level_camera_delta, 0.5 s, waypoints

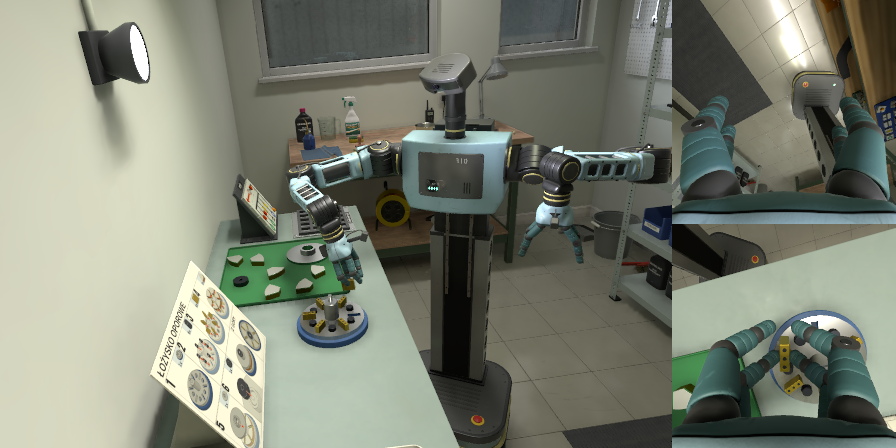R -5 668 1157, 32 95 -3, -12 1 -99, 15, tips 19 -16 131, 19 15 131, -19 12 129, -19 -11 129. L 497 575 1058, 0 100 0, -91 0 42, 112, tips 19 66 131, 19 -66 131, -19 -66 131, -19 66 131. Base. Camera 783, -3 40 92, 100 8 0

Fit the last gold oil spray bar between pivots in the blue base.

R509531446499484497501t500500500i500500500m500486494r500513494 L501500500500500500500 B501501500
